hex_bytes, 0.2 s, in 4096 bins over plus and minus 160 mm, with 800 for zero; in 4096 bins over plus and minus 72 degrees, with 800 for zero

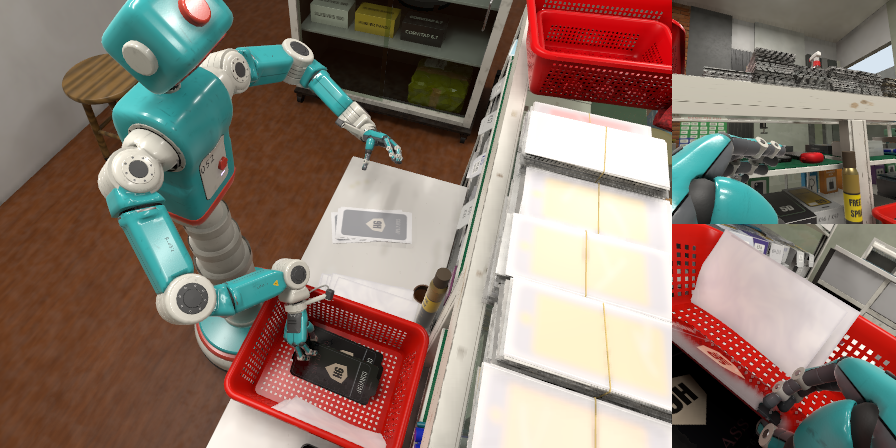R -49 831 280, 41 88 -22, -29 -10 -95, 8, tips 10 25 80, 15 39 82, 4 47 82, -6 28 37, -14 27 34. L 91 656 626, -5 31 -95, -79 58 23, 63, tips 10 8 81, 14 -69 82, 3 -70 83, -8 -70 80, -19 -69 68. Camera 876, 0 82 58, 100 0 0

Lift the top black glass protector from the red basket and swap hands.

8138087E27E37FA7EDDEB7FD7DA80D80281280680080D8017F47FF80F7FD80080D7FE7FD804800800800000800800800800800800800800800800800800800800800
